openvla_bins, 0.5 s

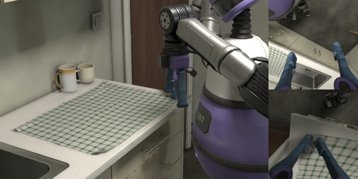R 193 27 2054, 2 94 34, -53 30 -80, 15. L 112 16 1196, 2 94 35, 23 34 -91, 100. Camera 763, -2 -94 -35

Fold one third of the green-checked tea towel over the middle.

129 128 128 128 128 128 1 128 128 128 128 128 128 255
